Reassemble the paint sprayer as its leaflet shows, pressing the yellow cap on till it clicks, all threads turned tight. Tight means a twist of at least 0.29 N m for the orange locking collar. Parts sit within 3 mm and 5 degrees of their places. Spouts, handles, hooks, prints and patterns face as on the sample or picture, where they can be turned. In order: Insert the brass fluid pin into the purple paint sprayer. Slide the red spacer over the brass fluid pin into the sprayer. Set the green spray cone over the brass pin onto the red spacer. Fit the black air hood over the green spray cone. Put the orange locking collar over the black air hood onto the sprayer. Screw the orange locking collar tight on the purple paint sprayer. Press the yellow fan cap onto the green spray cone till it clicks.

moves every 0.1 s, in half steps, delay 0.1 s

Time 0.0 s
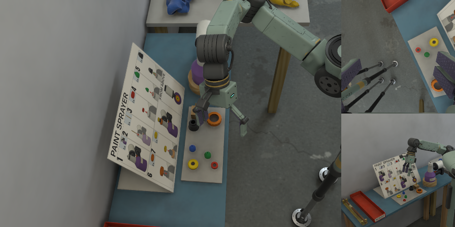C558 R509718368506591460420528552120e535699469

hold
B496502500
B486508500
B472515500
B459522500
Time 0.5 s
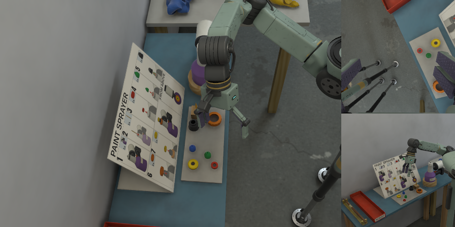C558 R510718365506591459420529552120e536699467

B450526500
B448528500
B448527500
B454524500
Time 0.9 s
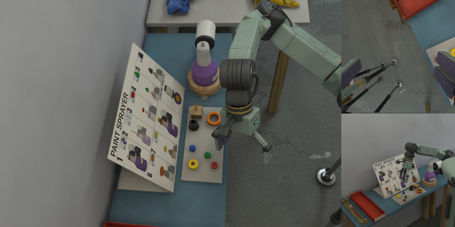C558 R521718348506591460420528552120e547699449

B465519500
B478512500
hold
hold
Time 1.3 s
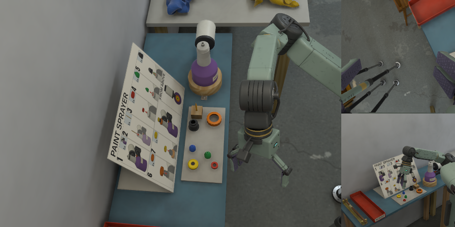C558 R530718331506592460419528552120e556699434

hold
hold
hold
hold
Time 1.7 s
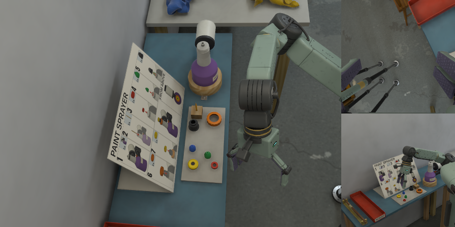C558 R530718332506591460420528552120e556699434

hold
R491502520500504502460
R482504543500508506460
R469508569498518512460
R461512581499526518460
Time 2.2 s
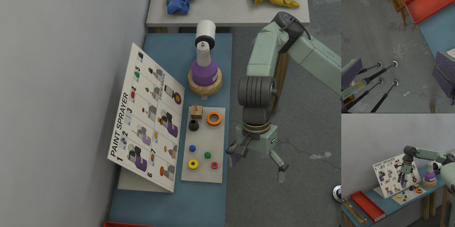C558 R528718337503591460420527554115e558700437

R459514588499532520460
R459514590499534522460
R459514588499534522460
R459516590501534524460
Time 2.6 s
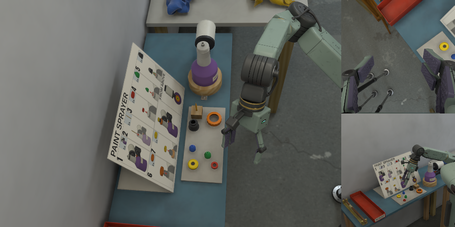C558 R520721354482590460431517570081e572703450

R459518590501534524460
R461518587499534522460e563530538
R459520588499534522500
R459522590499534522500
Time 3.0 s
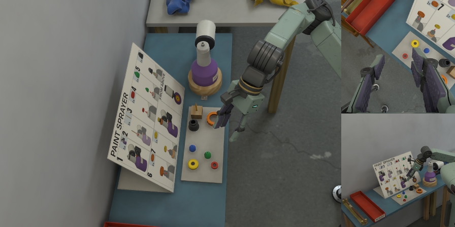C558 R512724372459585467448508585044e586708459

R461524587499534522500
R461528587499534524500
R461530587501534524500
R463532583501534522500
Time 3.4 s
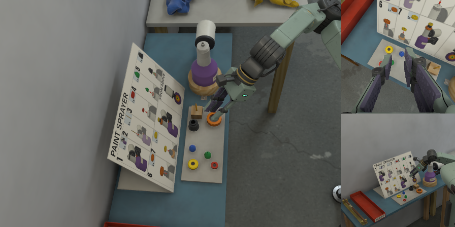C558 R503730391439576479469502595023e599715465

R463538581499534522500
R465544581499536524500
R467552577499534524500
R470560567499532522500
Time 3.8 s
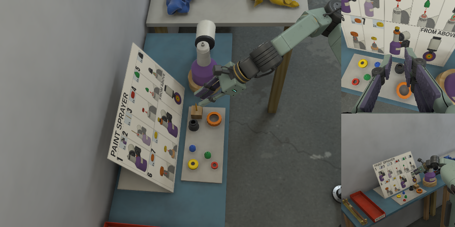C558 R495737408424565495493499600023e608724468

R478566549501526516500
R487568532500518510500
R495554514
R498538506500502502500
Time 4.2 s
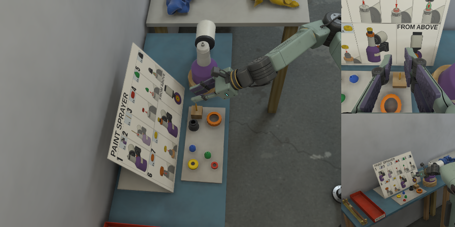C558 R491750419417555509511500599023e611737468

R500520500
hold
hold
hold
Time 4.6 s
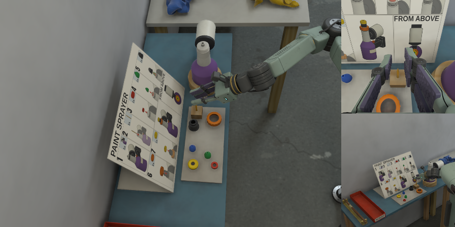C558 R491756420417554510512500599023e612741467

R498518498
R498536498
R498550500
R500550500
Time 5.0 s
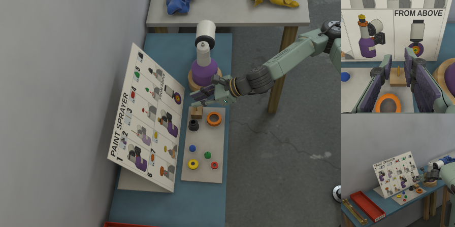C558 R490760420417554510512500599023e612743467

R502544500
R502532500
R500516500
hold
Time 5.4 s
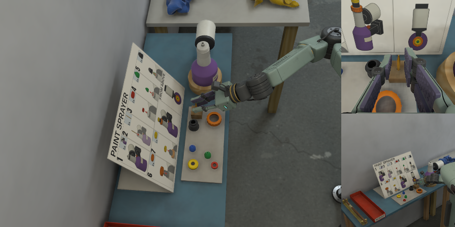C558 R490769420417554510512500599023e614750466

R500500500
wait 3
R500500500500502500478
hold
R500500500500500500500
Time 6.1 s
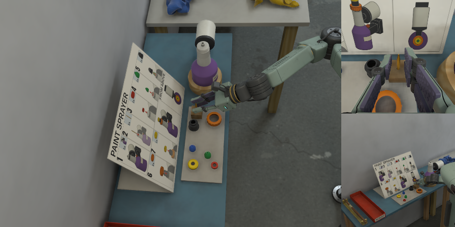C558 R490769420417554511513500599022e614750465

hold
hold
hold
hold
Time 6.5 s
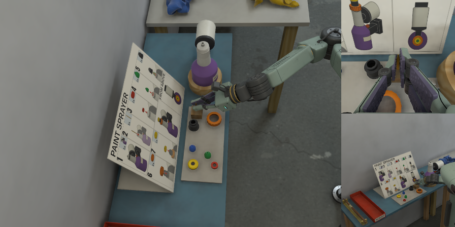C558 R490769420417554511513500599005e614750465

hold
hold
hold
hold
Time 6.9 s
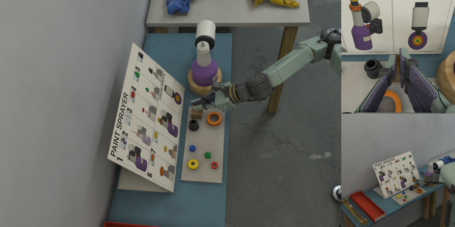C558 R490769420417554511513500599005e614750465

hold
R500478500
R500454500e490466506
R500424502500504500500e486446513
R500406508500508500500e480434511
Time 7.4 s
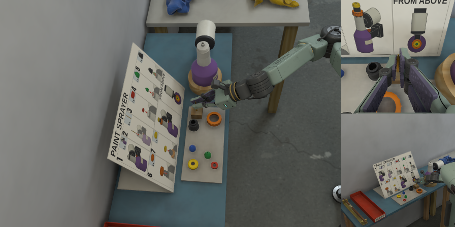C558 R490764420417555511513500599005e613747466

R503392518500510500500
R507392528500514500500
R509398540500516500500
R512398550500516500500
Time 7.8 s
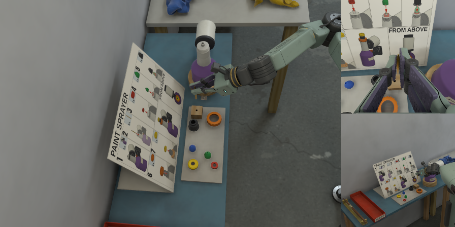C558 R491744423418555516520500598005e610734468

R514406560500516500500
R517410569502516500500
R517420575502516500500
R519424579500516502500
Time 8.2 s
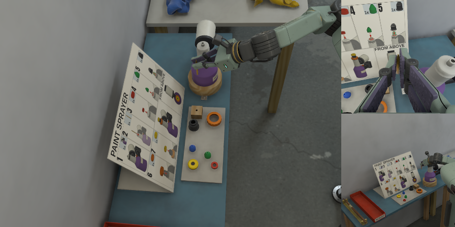C558 R494726433420555525530500596005e612722468

R519436579500516502500
R519450575500514500500
R516470563
R512492548502504500500
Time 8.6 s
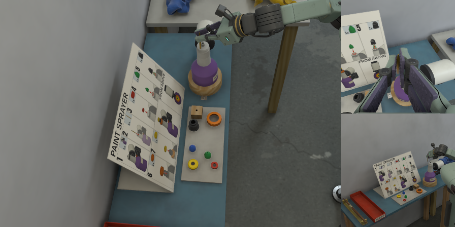C558 R498710451424555534541500591005e617716468

R505512526
R500522508
R500516500
hold
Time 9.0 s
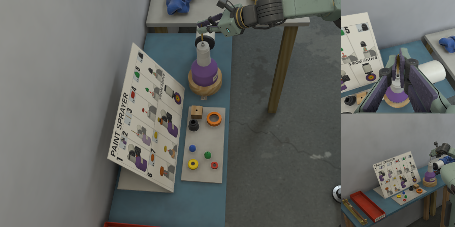C558 R500710458424555535542500591005e620718468

hold
hold
R500502498
R500506498
R500510498
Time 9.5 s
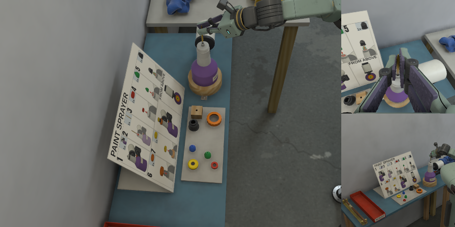C558 R500712457424555536542500591005e620718468

R500512500
R500512500
R500510500
R500510500
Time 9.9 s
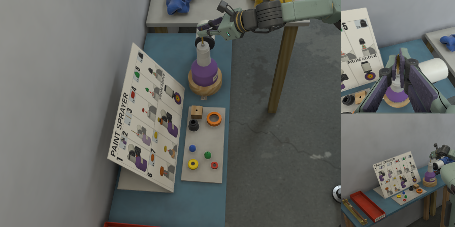C558 R500714457424555536542499591005e621719469

R500512500
R500512500
R500514500
R500514500
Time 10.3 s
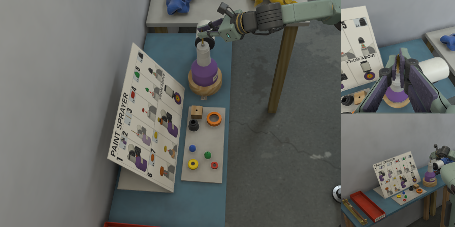C558 R500716457424554536542499591005e621721469

R500516500
R500516500
R500516498
R500514500
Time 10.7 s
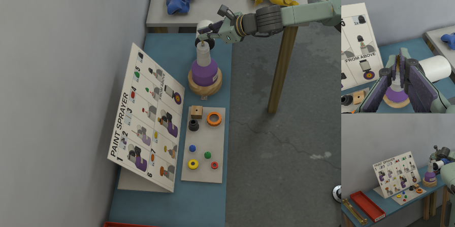C558 R500718457424554536542500591005e622722469

R500514500
R500512500
hold
hold
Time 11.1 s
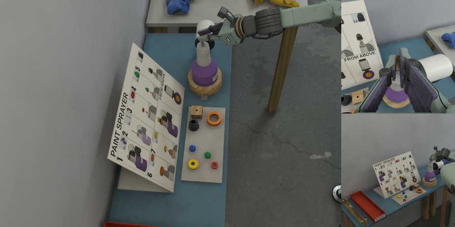C558 R500720457424554536542499591005e622723469

hold
R500500500500500500500
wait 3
R500500500500500500510
R500502500498500500506
hold
hold
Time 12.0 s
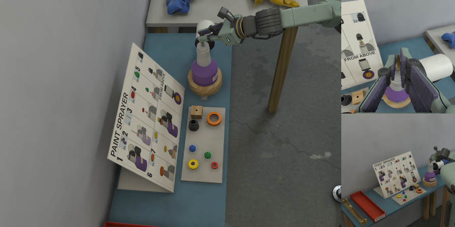C558 R500720457424554536542500591011e622724469

R498496500498500494500
R498484502493502482500
R498474502489502474500
R498468500485500471500
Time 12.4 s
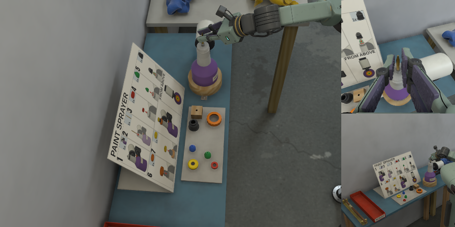C558 R500719458427559535543500590012e620720469

R500474500487500474500
R500482500493500484500
R500492500498500496488
R500500500500500500500
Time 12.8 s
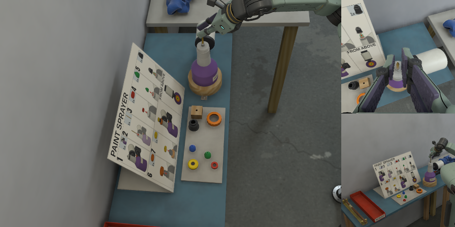C558 R499714458438573529543500590012e613710467

hold
R500504500
R500510500
R500524500
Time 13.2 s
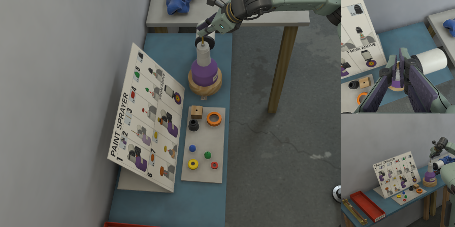C558 R499713458438573529543500590004e613710467

R500534500
R500538500
R500534500
R500532500
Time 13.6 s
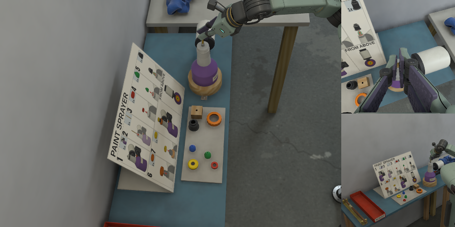C558 R500718458438573529543500590003e614713467

R500526500
hold
hold
R498508500
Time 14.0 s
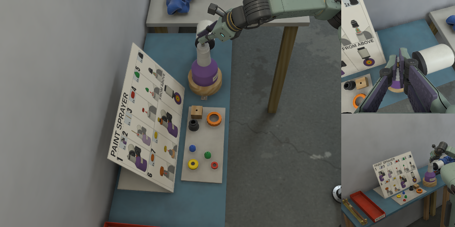C558 R500722458438572530543500590003e615715468

R498504500498500498514
R500502500
R500500500
hold
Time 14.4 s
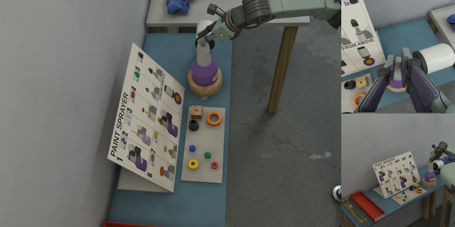C558 R499722458438573529543500590014e615715468

hold
hold
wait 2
R500480500500500500518
R500462498
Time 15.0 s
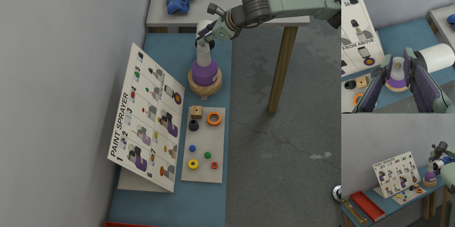C558 R500722458438573529543500590020e614715468

R499458484
R501470464498504498500
R499488432494510492500
R500504404492514488500
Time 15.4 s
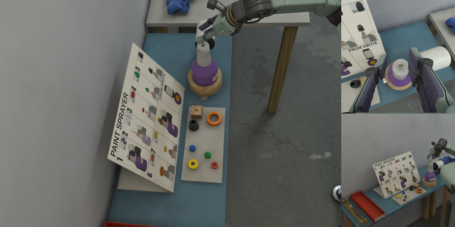C558 R500715454439574529544501590038e612710467

R502520390489518486500
R504528388487520486500
R504534386485520487500
R502538390485520485500
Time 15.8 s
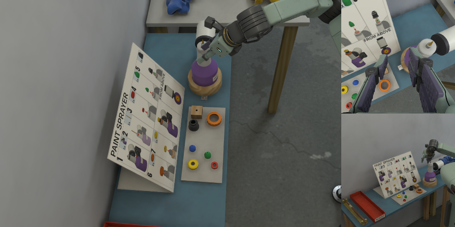C558 R500717433449581530555503584038e600701462

R502542392485520485500e419486463
R502544392485520485500e417494461
R502550392485520485500
R502554394487520486500
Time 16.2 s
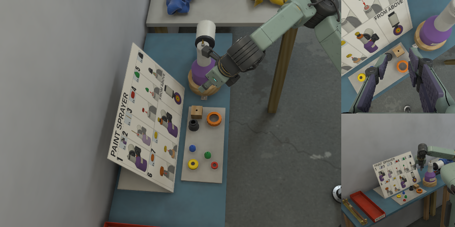C558 R501726410462588528567505574038e584698455

R502560396485520487500
R502562402485520487500
R503568408485520485500e444496452
R503576410485520485500e448498452
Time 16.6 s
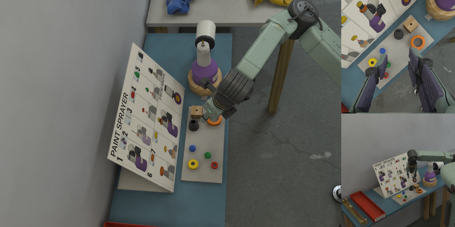C558 R501738389475594524577504563038e568698445

R501580422485518487500
R503590432485518487500
R500586454490514490500
R501576474494508494500
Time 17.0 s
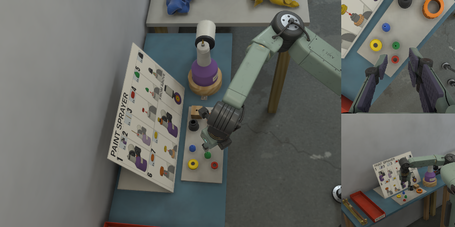C558 R501755372489598518586501552038e557702436

R502558490
R502540498
R500518500
hold
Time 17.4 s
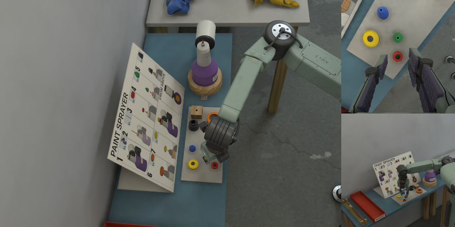C558 R502767368492598515588499548038e554708435

hold
R500514500
R500528498
R500540498
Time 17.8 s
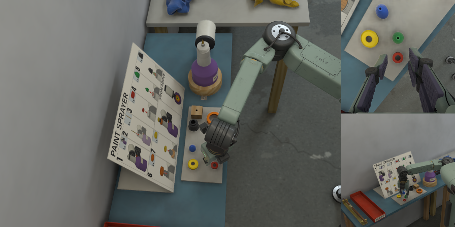C558 R502770368492598515587500548038e554709436

R500540498
R500534500
R500522500
R500512500
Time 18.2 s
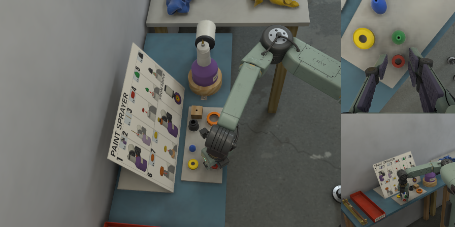C558 R502778368492598515587500549038e554712436

R500504500
hold
hold
R500500500500500500462
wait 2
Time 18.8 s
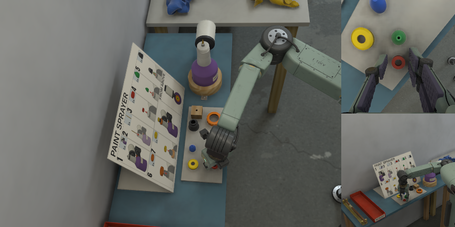C558 R502779368492598515587500549038e553713436

hold
hold
hold
hold
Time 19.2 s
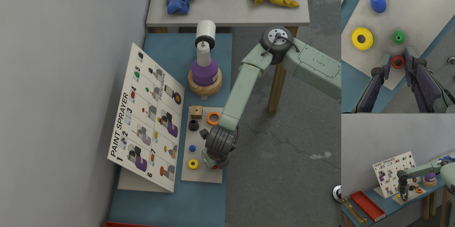C558 R501779368492598515587500549024e553713436

hold
hold
hold
R500480500
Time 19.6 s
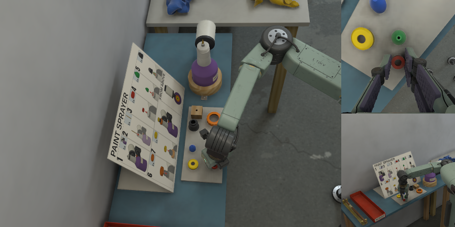C558 R501779368492598515587500549023e553713436

R500456502
R498426512e512472508
R499410524
R498402542
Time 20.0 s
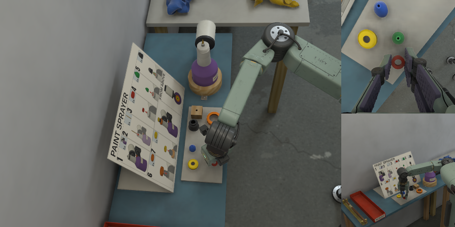C558 R501770369491598515587500549023e555709436

R498408556
R496410568
R497418574
R497424580
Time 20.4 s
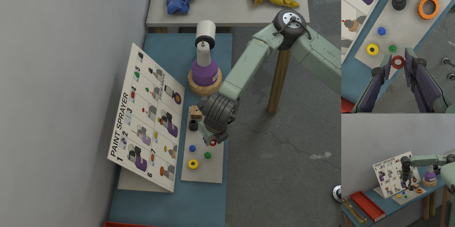C558 R501751379491599515587500549023e562701441

R497430586
R497434588e541484525
R495438590e539488523
R495442594e537488521
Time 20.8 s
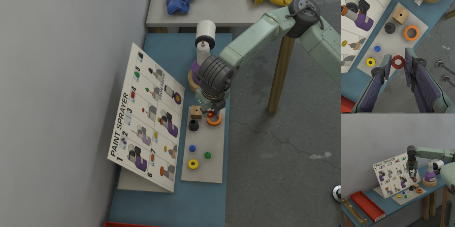C558 R501735397492599515587500549023e571696447

R496444598
R496450598
R496452598
R496454602
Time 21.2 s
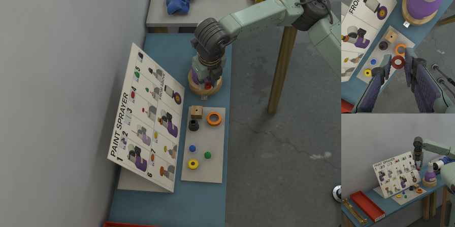C558 R500724417492599515587500549023e579693450

R496458602
R496462606
R496468602
R496476598
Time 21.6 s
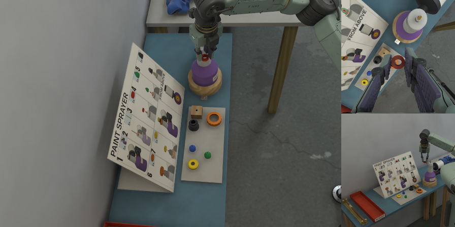C558 R499716436492599515587500549023e584691452

R495486586
R496504566
R498518542
R499528520
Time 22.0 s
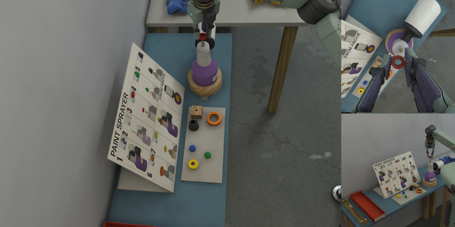C558 R498712456492599515587500549023e585690452

R500526506
R500518500
hold
hold
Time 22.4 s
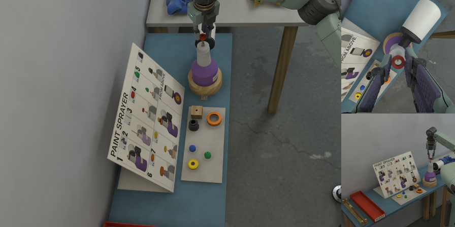C558 R498717459492598515587500549023e586692454

hold
R500502498
R500506498
R500510500
R500512500
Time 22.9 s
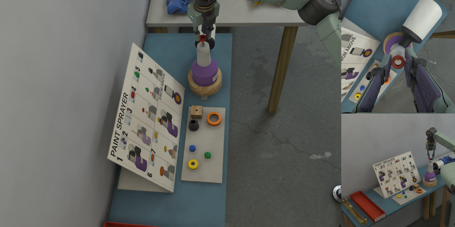C558 R498718459492598515587500549023e586693454

R500512500
R500512500
R500512500
R500512500
